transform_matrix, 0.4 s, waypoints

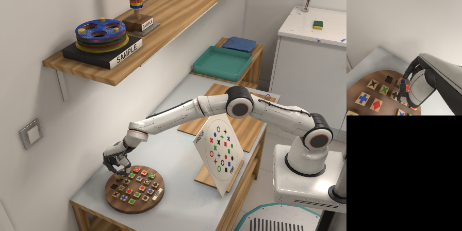R 871 159 820, -7 7 -100, 95 -30 -8, 9, tips 25 43 155, 26 84 157, 9 62 97, -14 58 86, -31 57 78. Base. Camera 368 1173 1971, 18 -78 -60, -98 -22 -2
matrix: 0.301 0.951 -0.065 0.871 0.952 -0.297 0.069 0.159 0.047 -0.083 -0.995 0.820; gripper: 0.009; thumb: 0.025 0.043 0.155; index: 0.026 0.084 0.157; middle: 0.009 0.062 0.097; ring: -0.014 0.058 0.086; little: -0.031 0.057 0.078
base: 0.000 0.000 0.000

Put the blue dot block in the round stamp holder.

matrix: 0.291 0.955 -0.051 0.871 0.954 -0.285 0.096 0.159 0.077 -0.076 -0.994 0.810; gripper: 0.000; thumb: 0.024 0.047 0.154; index: 0.025 0.082 0.156; ring: -0.014 0.059 0.087; little: -0.030 0.057 0.078
